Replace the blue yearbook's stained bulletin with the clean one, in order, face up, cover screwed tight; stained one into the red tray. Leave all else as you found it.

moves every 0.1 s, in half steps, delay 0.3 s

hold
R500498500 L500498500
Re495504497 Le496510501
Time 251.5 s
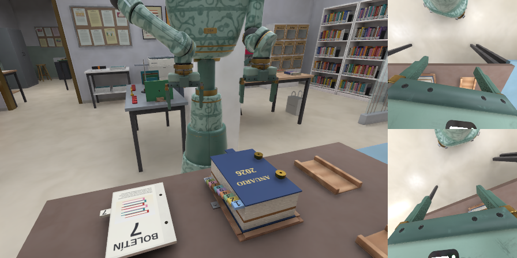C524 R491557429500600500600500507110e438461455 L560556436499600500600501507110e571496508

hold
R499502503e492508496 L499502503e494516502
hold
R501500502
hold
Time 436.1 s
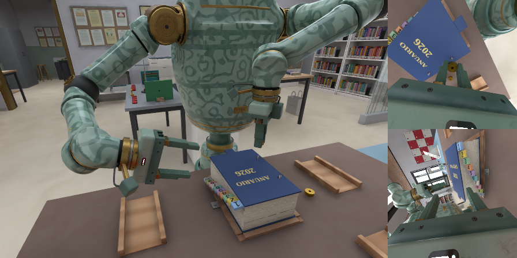C524 R499564346591531528471595490065e416531394 L545569373500600500553500585022e608479386

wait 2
L500516500
L502530499
L501538497
L501536497
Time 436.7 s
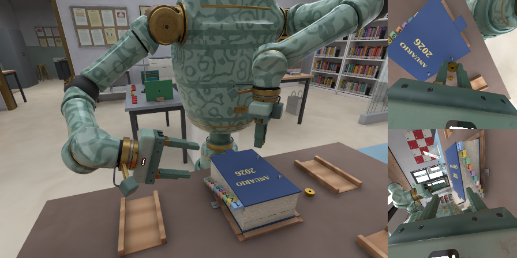C524 R499564346591531528471595490065e416531394 L545569373500600500553500585022e608479386

L500522500
hold
L500500500
hold
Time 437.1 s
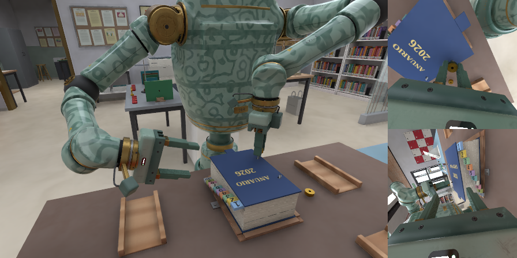C524 R499564346591531528471595490065e416531394 L545576372500600501553500584022e607485386

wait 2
L501500502
L501504502
L500508500
L500508500
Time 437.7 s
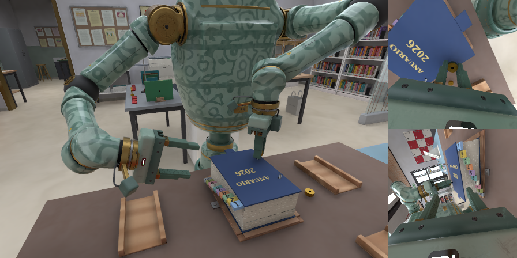C524 R499564346591531528471595490065e416531394 L545577372500600500554500584022e607486385

L500508500
L501508502
L500498500
hold
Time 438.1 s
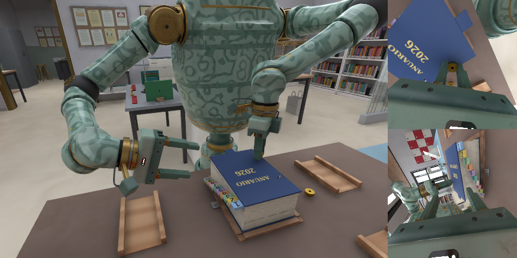C524 R499564346591531528471595490065e416531394 L545579372500600500553500585022e606487385

hold
hold
hold
hold
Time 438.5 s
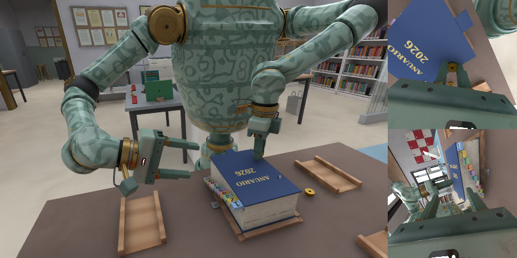C524 R499564346591531528471595490065e416531394 L545579372500600501553500584022e606487385

L500498500500544500500
L500500500499590498500
L501500502499612498500
L503498501499614498500
L503498501499614498500
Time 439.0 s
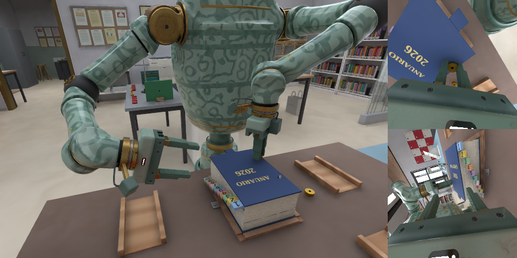C524 R499564346591531528471595490065e416531394 L545579372500600500570500572022e607487385

L503498501499614498500
L503498501499614498500
L503498501499614498500
L503498501499614496500
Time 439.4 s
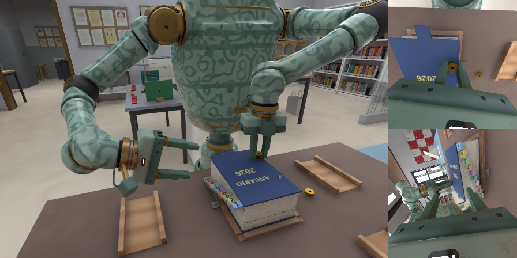C524 R499564346591531528471595490065e416531394 L545579372500600500600500498022e609492386

L503498501499614496500
L503498501499614496500
L504500501501614496500
L504500501499614496500
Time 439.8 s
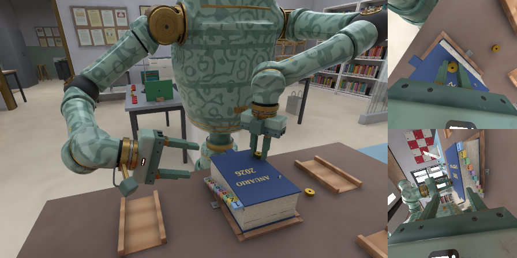C524 R499564346591531528471595490065e416531394 L545579372499600500567500426022e611496387

L504500501499614496500e506524506
L504498501499614496500
L504498501499614498500
L504498501499616498500
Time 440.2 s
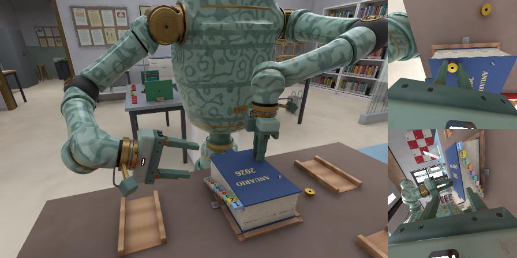C524 R499564346591531528471595490065e416531394 L545579372499600500492500400022e612500388

L504498499499614496500
L504498499499614496500
L504498499499614498500
L504498499499614498500
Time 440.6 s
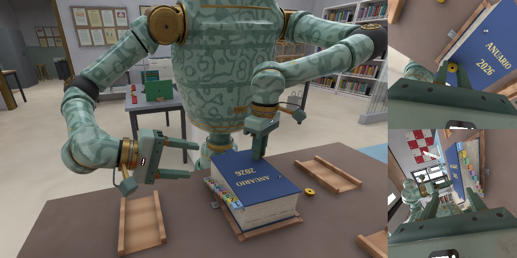C524 R499564346591531528471595490065e416531394 L545579372499600501421500439022e613504389

L504498499499614498500
L504498499499614498500
L504498499499614498500
L504498499499614496500
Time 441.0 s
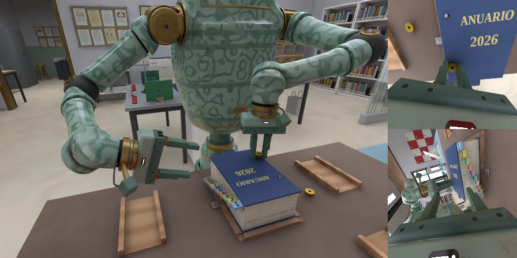C524 R499564346591531528471595490065e416531394 L545579372499600500401499516022e614508390

L504498499499614496500
L504498499499614496500
L504498499499606498500
L504498501499568498500
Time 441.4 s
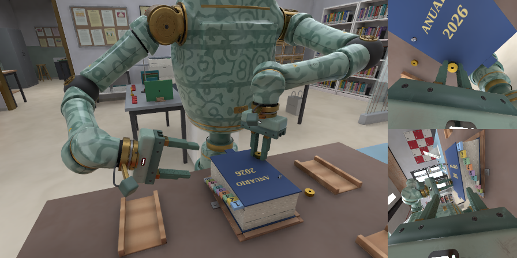C524 R499564346591531528471595490065e416531394 L545579372499600500444499583022e614511392

L503498501499528498500
hold
hold
L501498502500500500500
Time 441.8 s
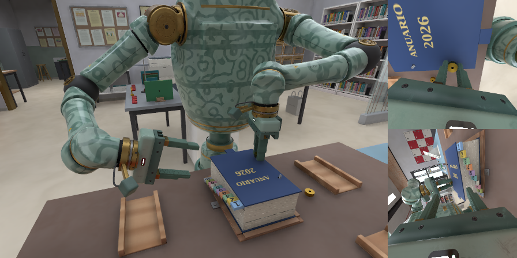C524 R499564346591531528471595490065e416531394 L545579372499600501501499600022e614513392

hold
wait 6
L501498502500492500516
L503500501499454498500
L502500499497412499500
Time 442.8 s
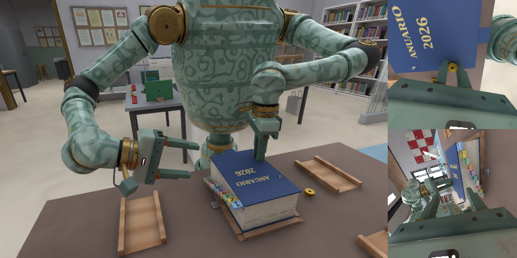C524 R499564346591531528471595490065e416531394 L545579372499600501503499600022e614514393

L500498500498390501500
L500498500499386503500
L500500500501386502500
L500500500500386500500
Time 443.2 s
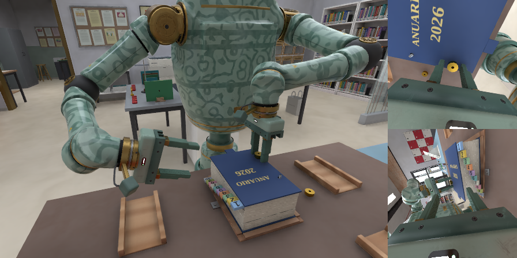C524 R499564346591531528471595490065e416531394 L545579372500600500462500593038e614512392

L501500502500386500500
L500498500498386501500
L500498500499386503500
L501498502501386502500
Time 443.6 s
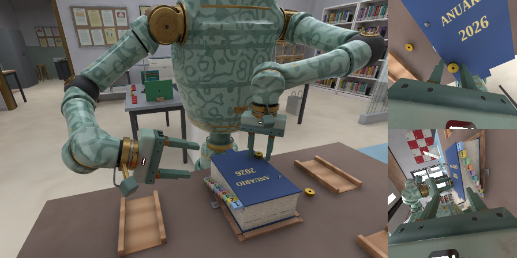C524 R499564346591531528471595490065e416531394 L545579372500600500406500535038e614508391

L501500502501386502500
L500500500500386500500
L498498501498386501500
L498498501500386500500
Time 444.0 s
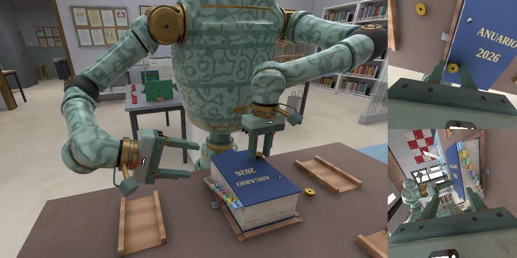C524 R499564346591531528471595490065e416531394 L545579372500600500410500456038e613505389

L500500500501386502500e497490497
L500500500501386502500
L501500502499386503500
L501498502498386501500
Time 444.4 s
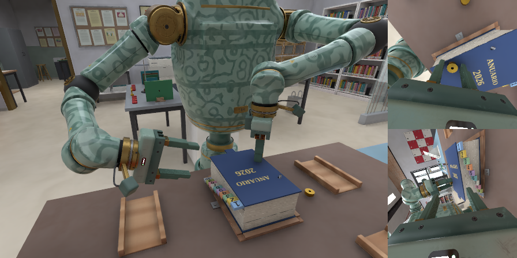C524 R499564346591531528471595490065e416531394 L545579372500600500471500404038e612501388

L501498502500386500500
L500498500501386502500
L500500500501386502500
L500500500501386502500
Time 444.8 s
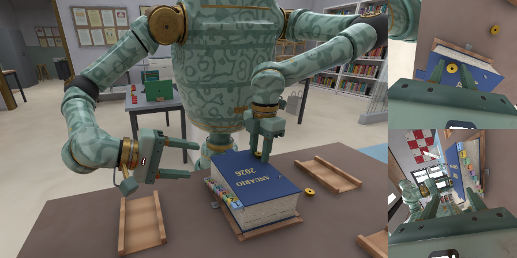C524 R499564346591531528471595490065e416531394 L545579372500600500551499414038e611497387

L498498501499386503500
L498498501498386501500
L501500502500388500500
L501500502501386502500
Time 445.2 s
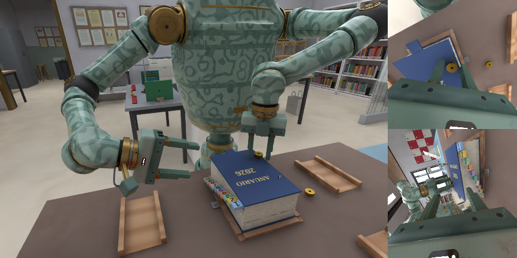C524 R499564346591531528471595490065e416531394 L545579372500600500598500478038e610493386

L500500500499386503500
L500498500501402502477
L500498500500478500500
L501500502500560500500
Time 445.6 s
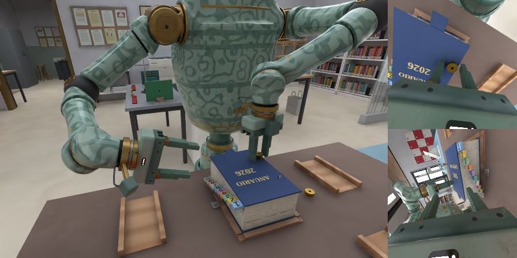C524 R499564346591531528471595490065e416531394 L545579372500600500582500557038e607489386

L500500500500606500500
L501500502499614498500
L501500502499616498500
L503500501501614497490e515530506
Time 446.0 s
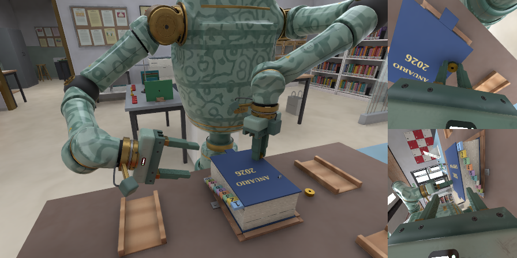C524 R499564346591531528471595490065e416531394 L545579372500600500583500556022e607487385

L503500501501614497500
L503500501501614497500
L503500501499616498500
L503500501499616498500
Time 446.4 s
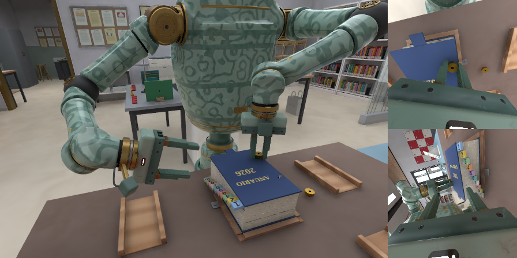C524 R499564346591531528471595490065e416531394 L545579372500600500597500477022e609492386

L503500501499614496500
L503500501499614496500
L503500501499614496500
L504500501499614498500
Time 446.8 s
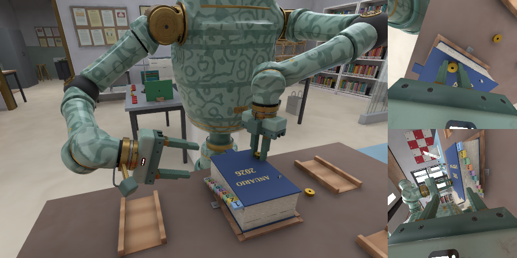C524 R499564346591531528471595490065e416531394 L545579372499600500549501413022e611497387

L504500501499616498500
L504500501499616498500
L504500499499614498500
L504500499499614496500
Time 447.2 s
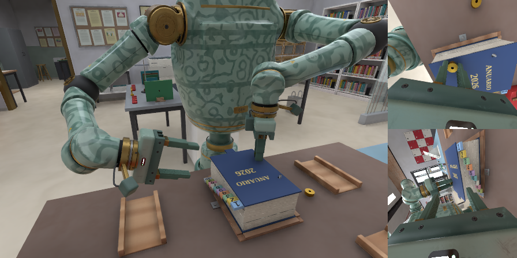C524 R499564346591531528471595490065e416531394 L545579372499600500470500405022e612501388

L504500499499614496500
L504500499499614498500
L504500499499614498500
L504500499499614498500
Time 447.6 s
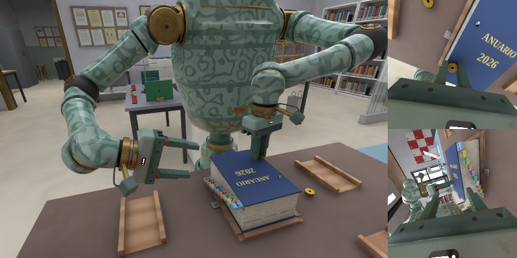C524 R499564346591531528471595490065e416531394 L545579372500600500409500458022e613504389

L504500499499614496500
L504500499499614496500
L504500499499616498500e503522508
L504500499499616498500
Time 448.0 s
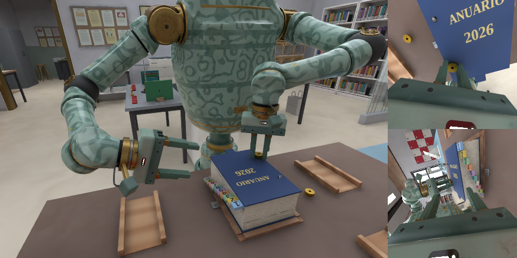C524 R499564346591531528471595490065e416531394 L545579372499600501407499537022e614508390

L502500499499614498500
L502500499499606498500
L502500499499568498500
L503500501499528498500
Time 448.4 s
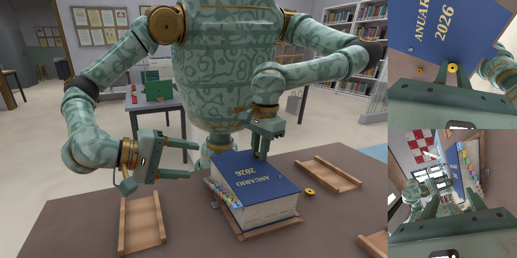C524 R499564346591531528471595490065e416531394 L545579372499600501465499594022e614512392

hold
hold
L503500501497454499516
L502500499497408499500
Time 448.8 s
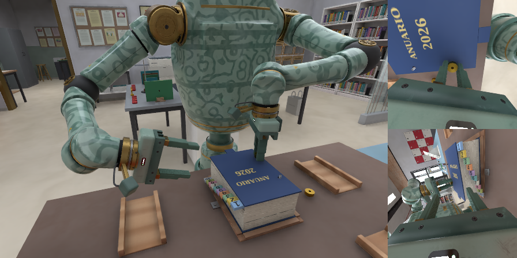C524 R499564346591531528471595490065e416531394 L545579372499600501505499600022e614514393

L502500499500384500500
L500498500500384500500
L499498503500386500500
L499498503498384501500
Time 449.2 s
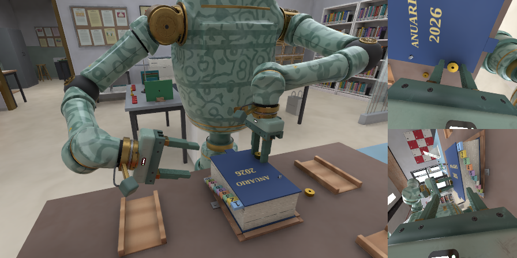C524 R499564346591531528471595490065e416531394 L545580372500600500465500594038e614512392

L501500502498384501500
L500498500499386503500
L500498500501386502500
L500498500501384502500
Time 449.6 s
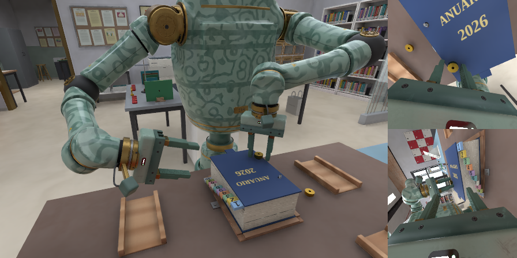C524 R499564346591531528471595490065e416531394 L545580372500600500407500537038e614508391

L500500500500384500500e497488497
L501500502500386500500
L498500501500386500500
L498498501499386503500
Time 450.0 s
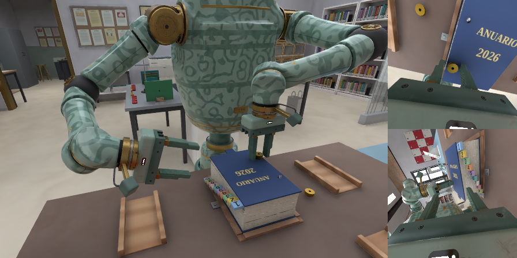C524 R499564346591531528471595490065e416531394 L545579372500600500410500457038e613505389

L500498500499386503500
L503498501500386500500
L501500502500386500500
L500500500501386502500
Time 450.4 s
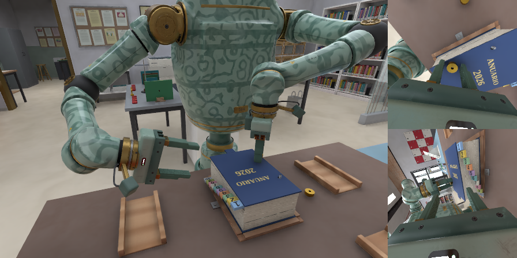C524 R499564346591531528471595490065e416531394 L545579372500600500470500405038e612502389

L498498501499384503500
L500498500501384502500
L499498503501386502500
L501500502500386500500
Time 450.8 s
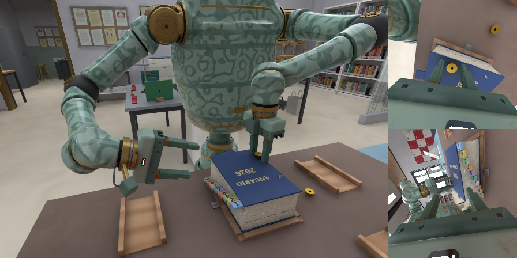C524 R499564346591531528471595490065e416531394 L545580372500600500550500413038e611498387

L500498500498386501500
L500500500499386503500
L498498501499386503500
L501500502501384502500
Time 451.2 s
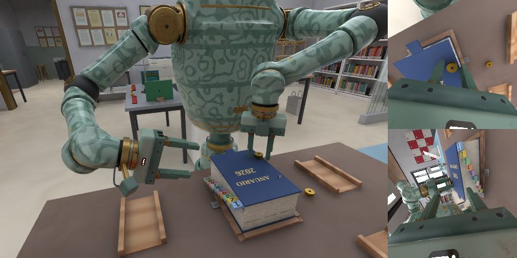C524 R499564346591531528471595490065e416531394 L545580372501600500597499478038e609493386

L500498500501384502500
L500500500501400502477
L500498500500478500500
L500500500500560500500
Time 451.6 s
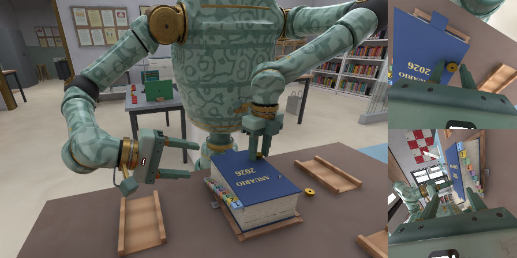C524 R499564346591531528471595490065e416531394 L545580372500600500582500557038e607489386

L500500500500606500500
L501500502499614498500
L501500502499614498490e516528505
L501500502499614498500
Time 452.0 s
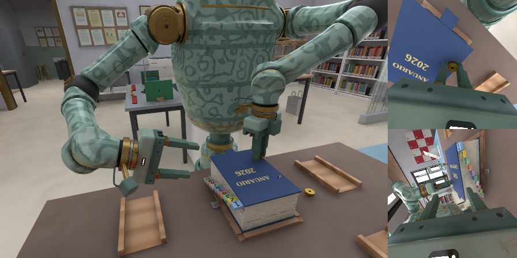C524 R499564346591531528471595490065e416531394 L545579372500600500582500557022e607487386

L503500501501616497500
L503500501501616497500
L503500501501614497500
L503500501499614496500
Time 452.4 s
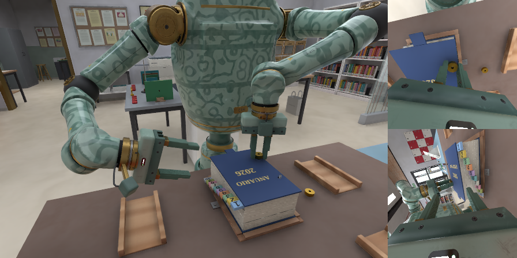C524 R499564346591531528471595490065e416531394 L545579372499600500598500478022e610493386

L503500501499614496500
L503500501499614496500
L504500501499614496500
L504500501499616496500
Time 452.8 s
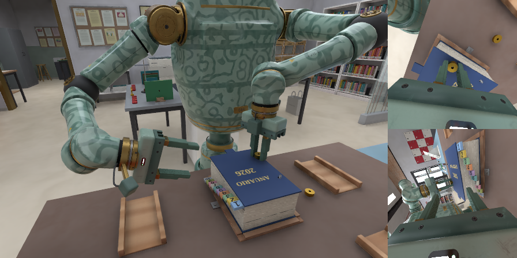C524 R499564346591531528471595490065e416531394 L545579372499600500550500413022e611497387

L504500501499616496500
L504500501499614498500
L504500499499614498500
L504500499499614498500
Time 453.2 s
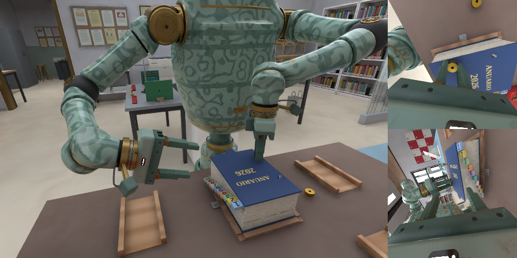C524 R499564346591531528471595490065e416531394 L545579372499600500470500405022e612501388

L504498499499614498500
L504498499499614496500
L504498499499616496500
L504498499499616498500e503522508
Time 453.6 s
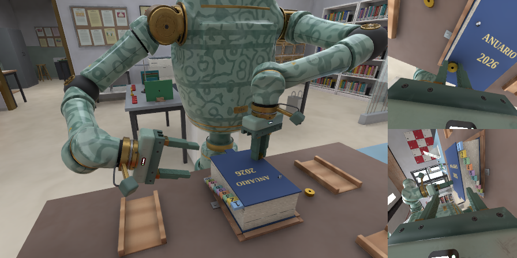C524 R499564346591531528471595490065e416531394 L545579373499600501410500457022e613504389

L504500499499614498500
L504498499499614498500
L504498499499614498500
L502498499499614498500
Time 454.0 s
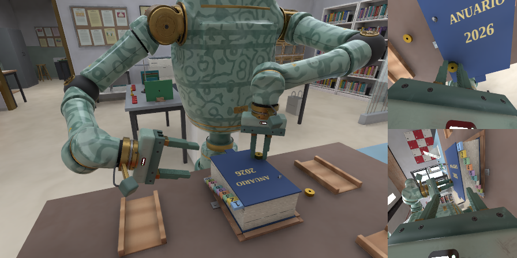C524 R499564346591531528471595490065e416531394 L545579373499600500407499537022e614508391

L502498499499614496500
L502498499499608496500
L502498499499570498500
hold
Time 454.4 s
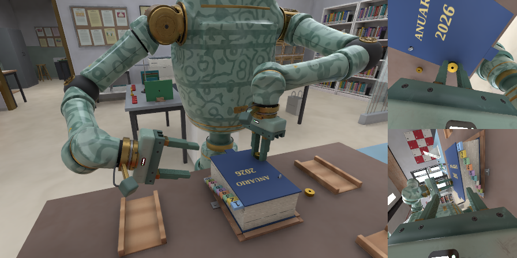C524 R499564346591531528471595490065e416531394 L545579372499600501464499593022e614512392

hold
hold
L503498501498454501516
L502498499498408501500
